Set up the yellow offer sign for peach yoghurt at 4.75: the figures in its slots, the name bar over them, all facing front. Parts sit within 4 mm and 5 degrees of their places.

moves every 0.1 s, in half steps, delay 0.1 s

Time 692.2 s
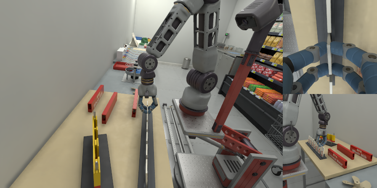C527 R521602406515599498401515503000t518492644i518506643m482507644r482493644e563463428

R498486500r500539470
R496472500
R494460501
R494454501
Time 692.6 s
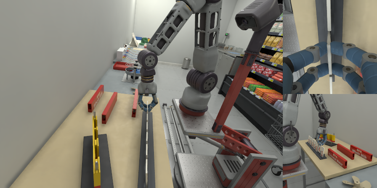C527 R520598406514599498401515503000t518492644i518506643m482507644r482493644e565462429

R494458499
R496476500
R498492500
hold
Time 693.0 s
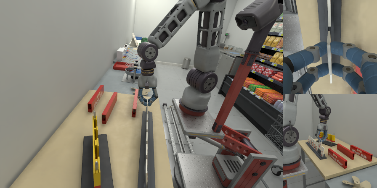C527 R519591406514599498401514503000t518492644i518506643m482507644r482493644e571461432

hold
R500472500
R500442498
R497416492500498502500
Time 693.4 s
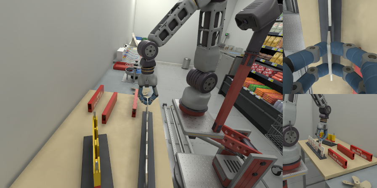C527 R519587406514599498401515503000t518492644i518506643m482507644r482493644e572460432

R492404483500494504500
R485394468499492506500
R473394451499490508500
R462410427499488508500
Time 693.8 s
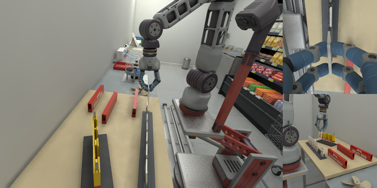C527 R517566401511599498401511499000t518492644i518506643m482507644r482493644e584458437

R452432408497486508500
R443462393497486506500
R440484389499488506500
R438504387500488504500
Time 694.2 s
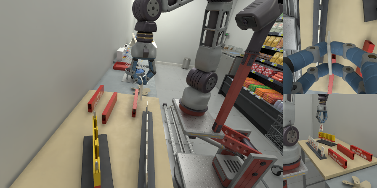C527 R506554381506600498401505489000t518492644i518506643m482507644r482493644e580459432

R440512387500488504500
R440518387502488504500
R440518387502488504500
R438520387500488504500
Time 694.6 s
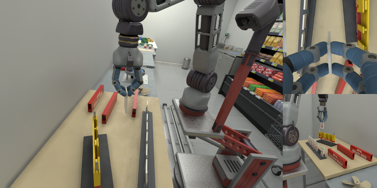C527 R491556354503600501402503479000t518492644i518506643m482507644r482493644e559468412

R442518391498490504500
R447518400498492504500
R453518414498494504500
R465526436
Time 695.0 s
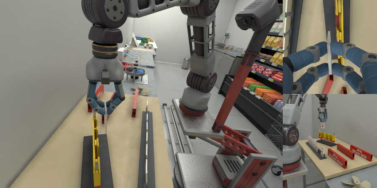C527 R480560333501600500404501473000t518492644i518506643m482507644r482493644e547480396

R479530457
R488522479500500502500
hold
Rt500527482m500460469
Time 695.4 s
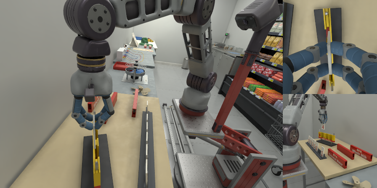C527 R477565327500600500404500473000t518492644i518506643m482507644r482493644e543485392

hold
R500502500
R502514502
R506528503500500498500
R504534502
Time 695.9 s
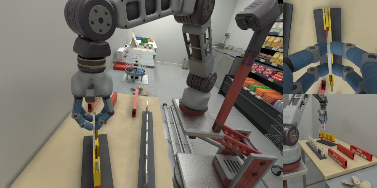C527 R477566327500600500404500473000t518492644i518506643m482507644r482493644e543484392

R502538500
R500532500
R500528500
R500526500
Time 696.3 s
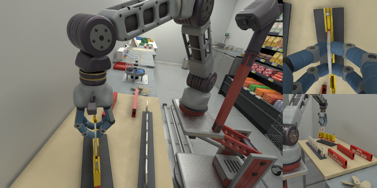C527 R477574327500600500404500473000t518492644i518506643m482507644r482493644e542486391

R500528500
R500534500
R500542500
R500544500
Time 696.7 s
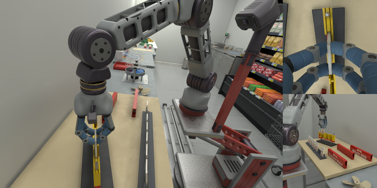C527 R477581327500600500404501473000t518492644i518506643m482507644r482493644e541488389

R500542498
R500534498
R500524500
hold
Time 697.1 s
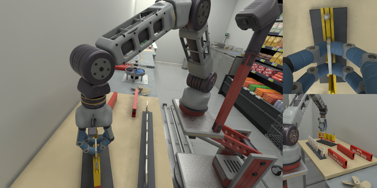C527 R477588327501600500404501473000t518492644i518506643m482507644r482493644e539489388

R500504500
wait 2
Rt500521488i500469479m500468478r500532478
Rt500507497i500488495m500488495r500512495
Rt500499500i500500501m500500501r500500501
Ri500501500m500501500r500499500
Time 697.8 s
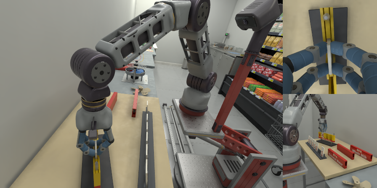C527 R477590327500600500404500473000t518492644i518506644m482508644r482493644e539490388

Rt500500499
Ri500500499
hold
hold
R500476500t500499499i500500499m500500499r500500499
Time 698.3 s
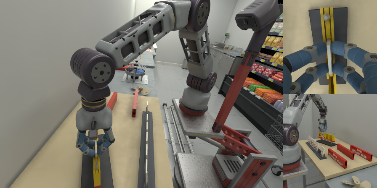C527 R477590327500600500404500473003t518489644i518509644m482510644r482491644e539490388

R504452502498500500500t500494500i500507500m500506500r500493500
R521442508487504494500t500488502i500513502m500512501r500488501
R538450516475508489500m500512502r500487502
R552466522462512484500t500494502m500508502r500492502
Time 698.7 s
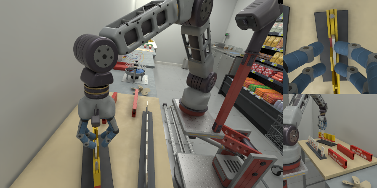C527 R481581328503600494403501474019t518482645i518516645m482517645r482484645e542486391

R562486525452512479500
R562500525448514480500i500502501
R560506523449516484500
R558510522455518487500
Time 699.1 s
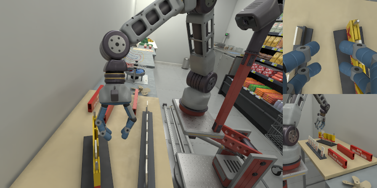C527 R495578332514588455402507484028t518478646i518522646m482522646r482478646e551472409

R558512522461518490500
R558514522467520492500
R560516521471522493500
R560520519473520493500
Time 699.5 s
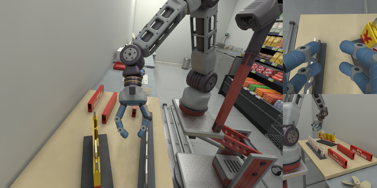C527 R506580336511575435401510495029t518478646i518522647m482522646r482478646e555469415

R556528518475516493500
R539540514483510494500
R521544506490504497500
R508530501
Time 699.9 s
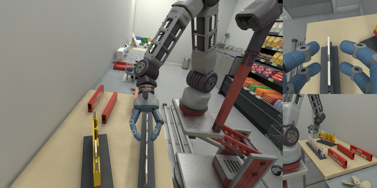C527 R516586339506564423401514503029t518478646i518522647m482522646r482478646e557467417

R504510500
hold
hold
R502514500t500501500i500498500m500499500r500501500
R504528502t500504500i500495500m500496500r500504500
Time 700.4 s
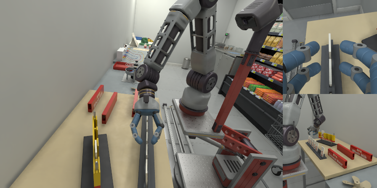C527 R517589339507563423401514503029t518478646i518522647m482522646r482478646e554469415

R506536503i500495500
R506536501t500504500i500495500m500496500r500504500
R506534499t500503500m500496500r500504500
R504528500t500507497i500488495m500488496r500511496
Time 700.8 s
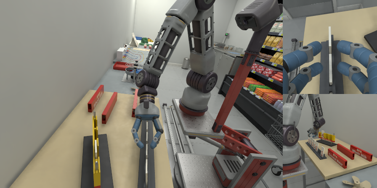C527 R518596339507563423401514503020t518482646i518518647m482519646r482481646e550472412

R502516500t500500501i500499500m500499500r500500501
Rt500501500i500497499m500497499r500502499
Rt500509497i500487495m500488495r500513495
Rt500500501i500501501m500502501r500499501
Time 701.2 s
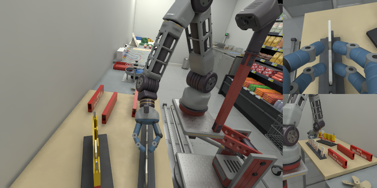C527 R518600339507563423401514503012t518485646i518513645m482513645r482486646e547474410

Rt500501501i500500502m500500502r500500502
Rt500500503i500503504m500506503r500494503
Ri500499501r500496501
Rt500505500i500496500
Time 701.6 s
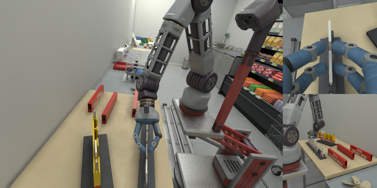C527 R518600339507563423401514503007t518488646i518510646m482512646r482487646e547474410

Rt500506500i500495500
hold
Rt500510495i500486493m500484494r500516494
Rt500523486i500468479m500466481r500534482
